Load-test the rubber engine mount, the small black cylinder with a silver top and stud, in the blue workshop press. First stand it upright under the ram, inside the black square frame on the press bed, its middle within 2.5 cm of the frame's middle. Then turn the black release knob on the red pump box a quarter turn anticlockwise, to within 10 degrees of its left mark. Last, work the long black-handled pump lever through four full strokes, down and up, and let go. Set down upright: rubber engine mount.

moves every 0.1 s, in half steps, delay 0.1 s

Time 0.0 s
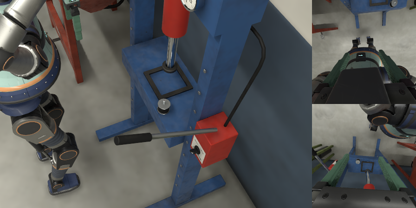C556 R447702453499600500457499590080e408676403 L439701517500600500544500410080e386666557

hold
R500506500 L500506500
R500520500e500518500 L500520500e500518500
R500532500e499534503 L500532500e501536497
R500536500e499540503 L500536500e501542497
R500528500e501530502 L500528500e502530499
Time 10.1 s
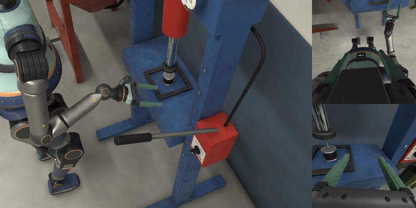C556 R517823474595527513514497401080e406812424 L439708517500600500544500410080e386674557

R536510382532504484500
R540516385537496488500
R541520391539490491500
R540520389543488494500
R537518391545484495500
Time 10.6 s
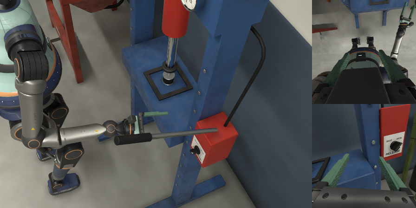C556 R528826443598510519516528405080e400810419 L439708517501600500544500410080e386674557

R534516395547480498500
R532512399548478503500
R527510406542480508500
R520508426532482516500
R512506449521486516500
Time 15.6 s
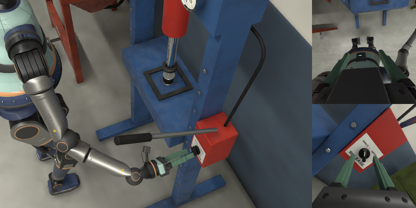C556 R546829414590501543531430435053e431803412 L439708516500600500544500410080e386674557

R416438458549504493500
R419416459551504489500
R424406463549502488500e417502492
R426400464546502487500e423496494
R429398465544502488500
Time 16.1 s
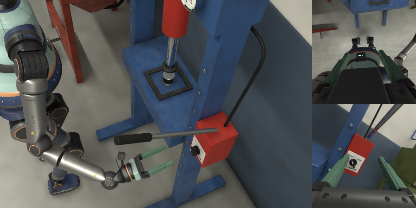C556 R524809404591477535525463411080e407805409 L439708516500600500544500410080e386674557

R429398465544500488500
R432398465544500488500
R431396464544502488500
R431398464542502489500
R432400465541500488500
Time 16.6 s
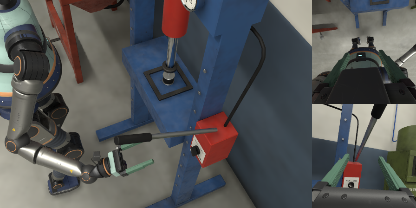C556 R506781395588458520522499402080e388803410 L439708516500600500544500410080e386674557

R435404468540500489500
R441412469538500490500e454486513
R448426474532500491500
R459444480524500493500
R477468488513500495500
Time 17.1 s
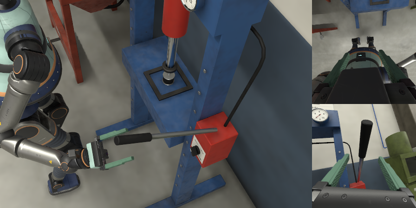C556 R490758388585447504523530407080e375799413 L439708517500600500544500410080e386674557

hold
hold
hold
R526484501500500500476
R550466503
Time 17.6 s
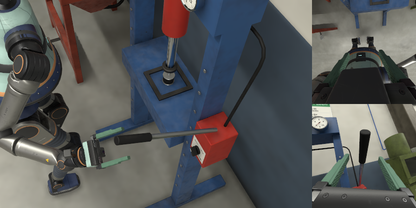C556 R488755386584445502524533409078e373799414 L439708517501600500544500410080e386674557

R562458504501500497500
R561460502
R552464502
R540472502499500498500
R523486500
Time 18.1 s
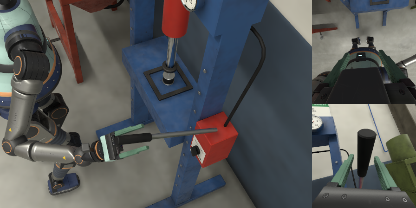C556 R504745388583444502525533409056e387800407 L439708516501600500544500410080e386674557

hold
hold
R497500499500500500460
R498500501500500500460
R500500500500500500460
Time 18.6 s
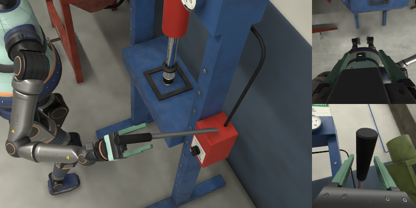C556 R506744387583444503525532409050e391801405 L439708517501600500544500410080e386674557

R500500500500500500460
R500500500500500500464
hold
hold
hold
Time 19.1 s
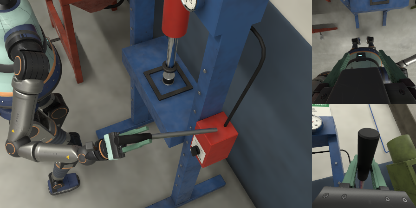C556 R505744388582444503525532409028e391801405 L439708517501600500544500410080e386674557

R490522490506500494500
R478546485508500486500
R466580480514500476500e508542569
R459610477518500467500e522546582
R463630480522500462500e542540577
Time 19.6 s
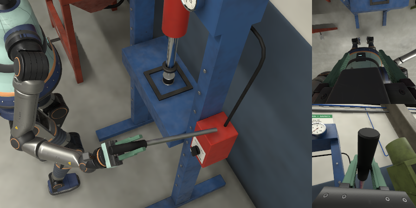C556 R499755385573432499530534411028e391806414 L439708517501600500544500410080e386674557

R471636486522498462500
R484630493520498466500
R495618499520498470500
R502604503518498476500
R507582508514498480500
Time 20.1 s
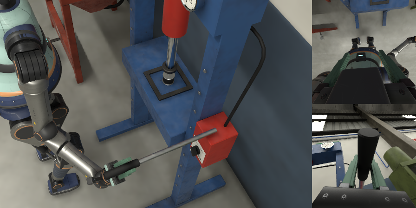C556 R492786381546412486542536417028e408813428 L439708516501600500544500410080e386674557

R509544508507498492500
R508496507500498507500
R508458507493498520500
R513426506488498528500
R518408508487498533500
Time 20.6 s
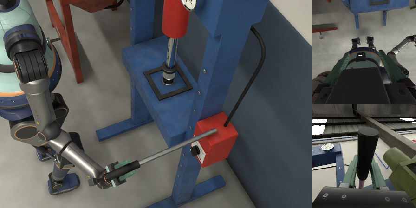C556 R492785381547413485541537417028e411813429 L439708517501600500544500410080e386674557

R527394510484498537500
R535384512481500539500e436474445
R544382516479500540500e452462421
R548392516481500536500e472452412
R542418513485500527500e489454421
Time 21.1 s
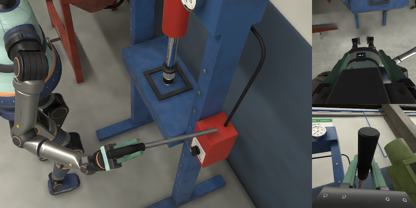C556 R500754385575434498528535411028e392808418 L439708517501600500544500410080e386674557

R530448508489498518500e498462441
R515476503494498510500e502480467
Re501492486
R501496495500500500500
hold
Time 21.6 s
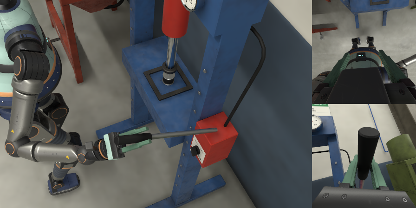C556 R505744388583444502525533409028e390801405 L439708517501600500544500410080e386674557

R500500493501500497500
R491516489503500494500
R479542484507500484500
R466580478513500474500e509542571
R458610476518500467500e522544582
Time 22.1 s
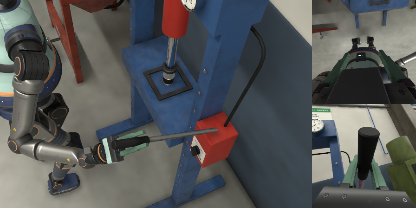C556 R502750387578437501528533410028e391804410 L439708517501600500544500410080e386674557

R462632478522498462500e542540577
R472636484522498462500e560532560
R483630491521498465500e574522541
R494620497520498470500
R501604502517498474500
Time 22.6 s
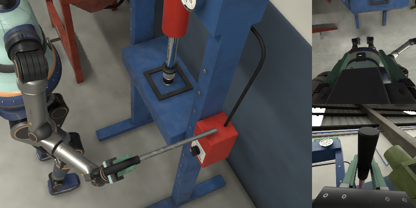C556 R492781381550414488540535416028e403813427 L439708517501600500544500410080e386674557

R507584505514498480500
R508542507
R508496507500498507500
R510456506493498520500
R513426506488498528500
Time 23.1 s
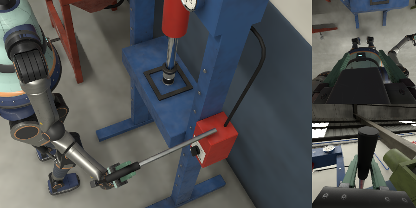C556 R492789381543411484543536417028e415813429 L439708517501600500544500410080e386674557

R517410506487498533500
R527394510482498538500
R535384512481498539500e436472445
R545384514481500539500e454462425
R547392514481500536500e472452412
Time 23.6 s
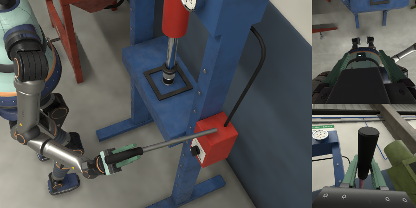C556 R498760384570429496531536412028e394810422 L439708517501600500544500410080e386674557

R542418513486500529500
R529450506491500517500
R504496495498498501500
R485536486505498488500
R466578478513498474500
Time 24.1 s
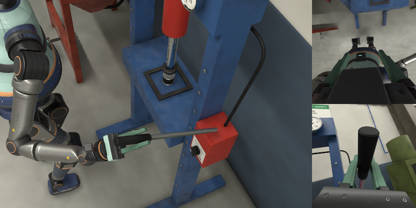C556 R504747388581441501526533409028e390802407 L439708517500600500544500410080e386674557

R460610475518498467500
R464630477522498462500e541540576
R472636484522498462500e557528555
R485632490521498465500
R495618496520498470500
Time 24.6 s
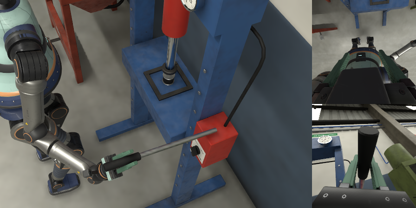C556 R493775382555417491538535415028e399812426 L439708517501600500544500410080e386674557

R503604501517498477500
R507582505513498483500
hold
R507496505500498507500
R509454504493498520500
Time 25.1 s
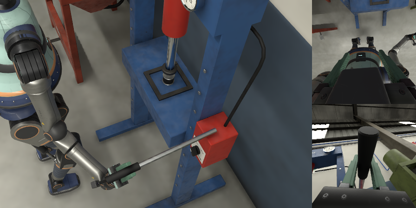C556 R492792381540410482544536418028e417813429 L439708516501600500544500410080e386674557

R514426504490498527500
R517410506486498531500
R527394507483498535500e425484462
R536386511481498539500e435472443
R545384514481500539500e454462425
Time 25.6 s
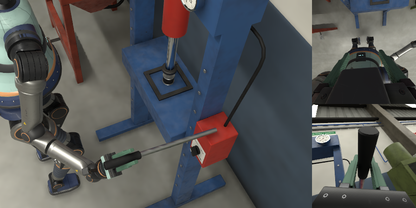C556 R495767383564424493534537413028e397812426 L439708517501600500544500410080e386674557

R548392516481500536500e475452413
R544418512486498529500e489454421
R529452506491498517500
R506496494499500503500
R485536486505500488500
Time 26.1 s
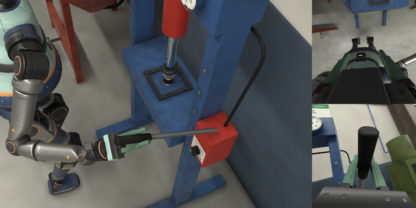C556 R505745388582443502525533409028e390802407 L439708517501600500544500410080e386674557

R468578477511498475500
R460610475518498467500
R464632477522498462500e542542577
R471638482522498462500e560530556
R485630490521498465500e573520539
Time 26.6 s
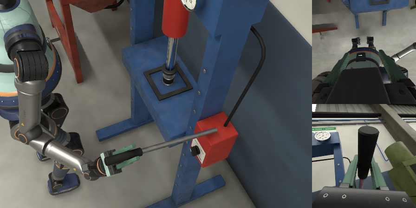C556 R495768383562422494535535413028e396811423 L439708517501600500544500410080e386674557

R495620496520498470500e583510524
R503604501518498476500e585502511
R507584505514498480500
R510546506508496493500
R509496504500496507500
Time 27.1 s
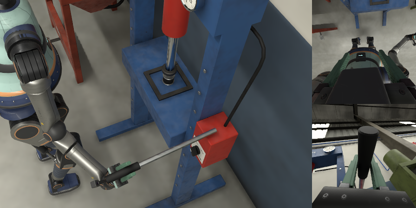C556 R492793381539410482544535418028e417813428 L439708516501600500544500410080e386674557

R511454503493498520500
R514424504489498529500
R519408505487498533500
R527396507483498535500
R536386511481498539500
